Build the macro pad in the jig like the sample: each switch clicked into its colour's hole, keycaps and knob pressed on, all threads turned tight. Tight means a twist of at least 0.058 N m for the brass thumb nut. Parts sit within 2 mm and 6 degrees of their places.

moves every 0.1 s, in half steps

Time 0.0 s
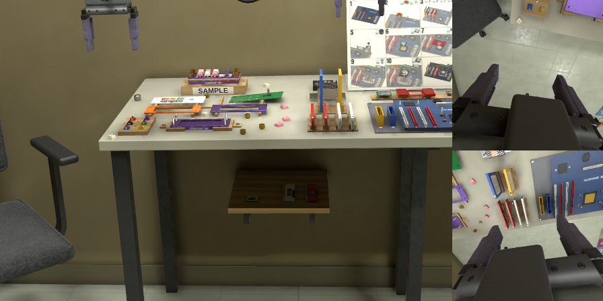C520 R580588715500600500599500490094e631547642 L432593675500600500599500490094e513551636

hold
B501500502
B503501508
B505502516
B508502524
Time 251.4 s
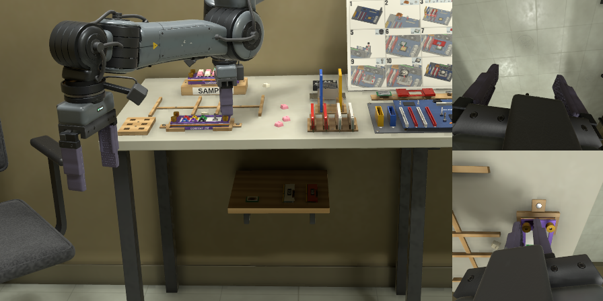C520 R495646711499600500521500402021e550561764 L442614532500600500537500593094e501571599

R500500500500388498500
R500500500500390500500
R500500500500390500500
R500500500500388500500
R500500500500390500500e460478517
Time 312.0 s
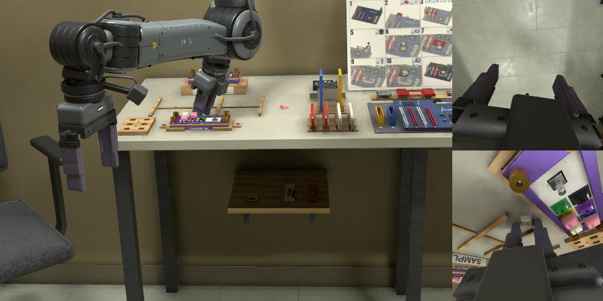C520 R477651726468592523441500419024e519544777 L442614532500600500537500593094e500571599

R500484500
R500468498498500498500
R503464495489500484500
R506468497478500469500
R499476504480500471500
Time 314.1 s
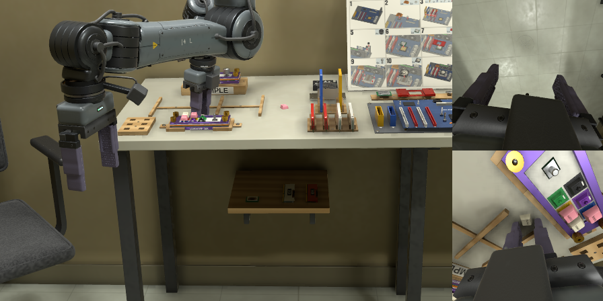C520 R477652726489599508439500421024e524546777 L442614532500600500537500593094e500571599

hold
hold
R500500500500500500488
hold
hold
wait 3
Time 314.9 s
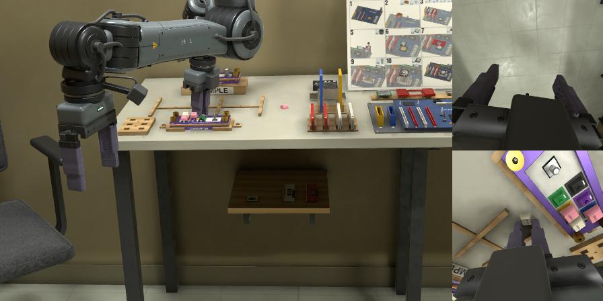C520 R476652727489599508439500421016e524546777 L442614532500600500537500593094e500571599

hold
R500500500500500500495
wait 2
R500496500
R500490500
R500486500
R500482500500504500500
R500472500500518500500
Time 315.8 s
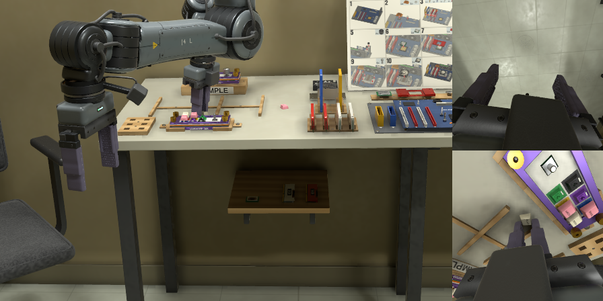C520 R476649727489599508438500421016e524546778 L442614532500600500537500593094e500571599

R502462500502536500500
R502464498502558500500e501514486
R501472492500574500500
R501480484500580500500
R502488479500584500500
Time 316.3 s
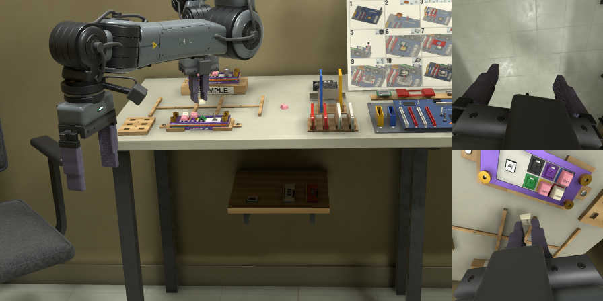C520 R477640725495599513406499467016e526551772 L442614532500600500537500593094e500571599

R502494477500584500500e478520459
R502496475500584498500e455496474
R500498476500584498500e444482484
R500498476500584500500e445476490
R502500475500584500500e450474493
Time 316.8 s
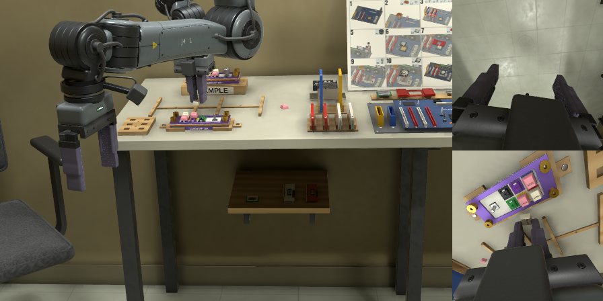C520 R477639718506599512411500546016e515550766 L442614532500600500537500593094e501571599

R502500475500584500500e454474494
R499500474500584500500e457472496
R501500471500582500500e461472497
R500500469498582500500e467474498
R498502468498582500500e485490497
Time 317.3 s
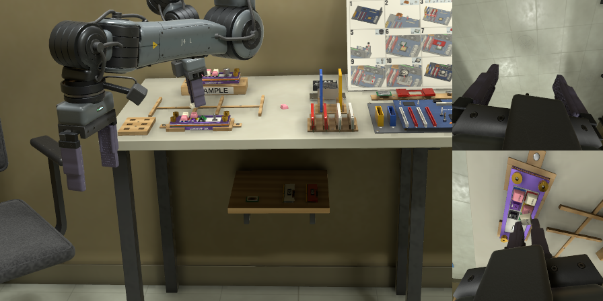C520 R477639710513599504471499596016e503542765 L442614532500600500537500593094e501571599

R499508472500568500500e502508491
R500512476500552500500
R499508486500528500500
R499502496500508500500
hold
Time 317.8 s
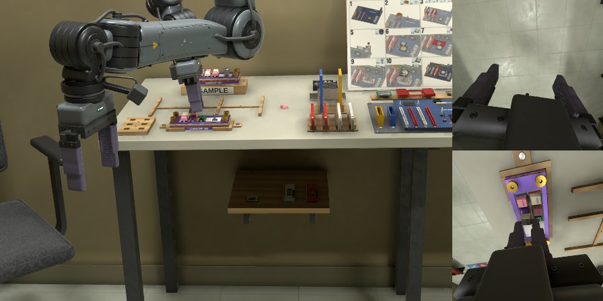C520 R477641705514599499510499599016e504545763 L442614532500600500537500593094e500571599

hold
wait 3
R500500502
hold
hold
hold
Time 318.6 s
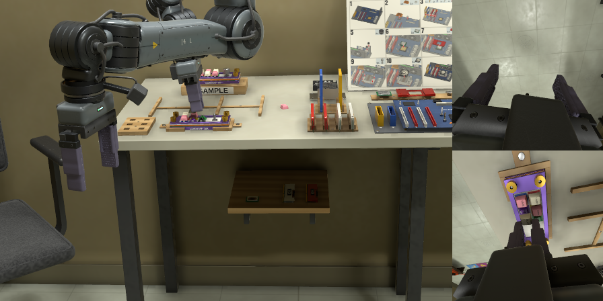C520 R477641705514599499510500599016e504545763 L442614532500600500537500593094e500571599

R502510498
R502518498500498500500
R502518498
R500514498
R500508498
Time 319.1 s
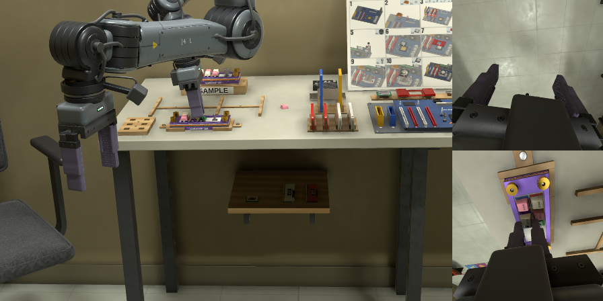C520 R477645705514599499509500600016e505546761 L442614532500600500537500593094e500571599

R500504500
R498502502
R498502502
R498502500
R500502498
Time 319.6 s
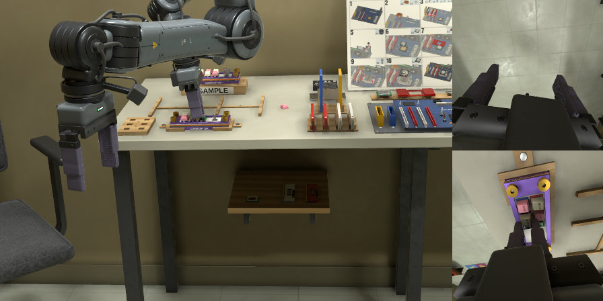C520 R477645705514599499509500600016e505546761 L442614532500600500537500593094e500571599

R502502500
R502502502
hold
R502502500
R500502500
R498502500
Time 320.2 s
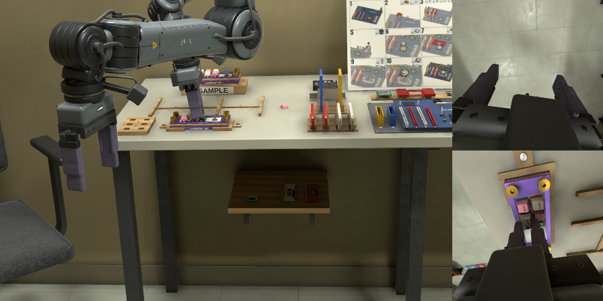C520 R477645705514599499509500600016e505546761 L442614532500600500537500593094e500571599

R496500501
hold
hold
R498502500
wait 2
R500502500
R502502500
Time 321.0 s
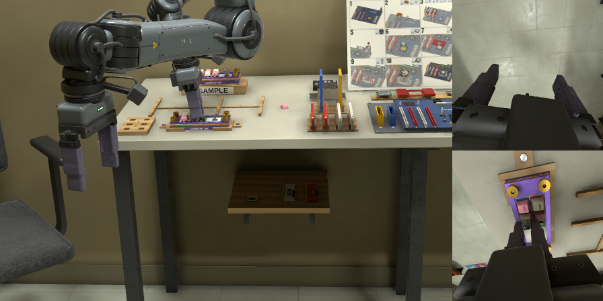C520 R476645705514599499509500600016e505546761 L442614532500600500537500593094e500571599

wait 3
R502500502
hold
R502502500
R502502500
R502502502
R500502500
R496502501
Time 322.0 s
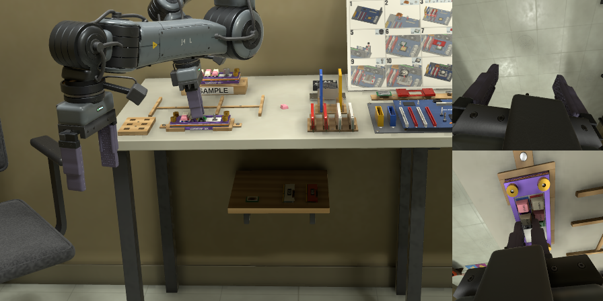C520 R477645705513599499509500600016e505546761 L442614532500600500537500593094e500571599

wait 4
R500500500
hold
R500502502
hold
hold
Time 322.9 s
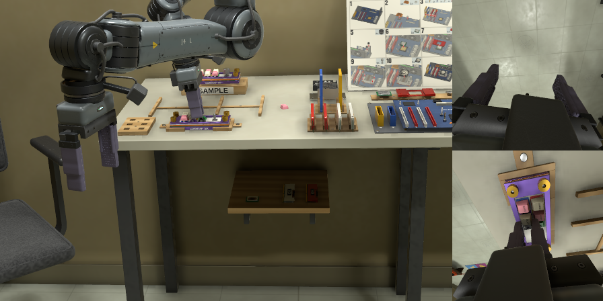C520 R476645705514599499509500600016e505546761 L442614532500600500537500593094e500571599

R500502500500500500510
R500502500500500500505
hold
hold
hold
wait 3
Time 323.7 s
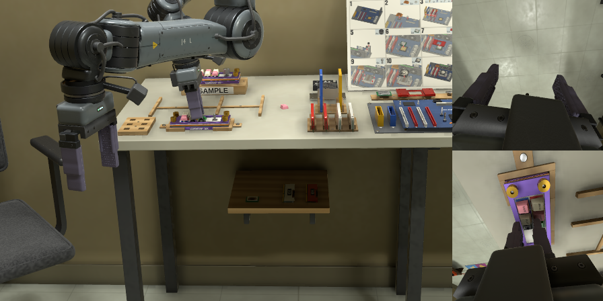C520 R476645705514599499509500600021e505546761 L442614532500600500537500593094e500571599

R502490500
R502484498
R498488490
R497496482
R496500480
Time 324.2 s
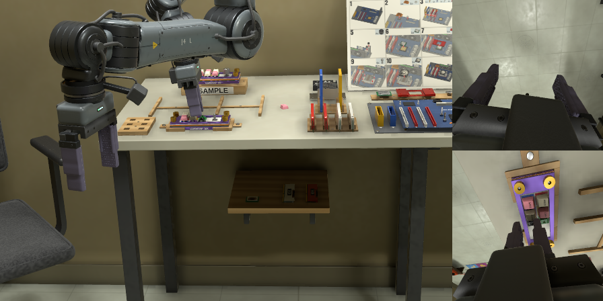C520 R476643702513599499509500600021e504546760 L442614532500600500537500593094e500571599

R499504484500502500500
R499510492
R500514498
R502512502
R506514501
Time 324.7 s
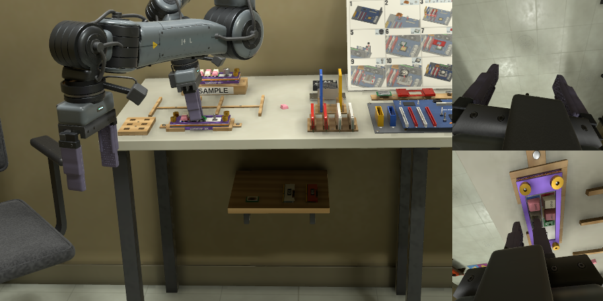C520 R476645701513599499510500599021e504547758 L442614532500600500537500593094e500571599

R509516502
R511518504
R515522503
R517526505
R517528505
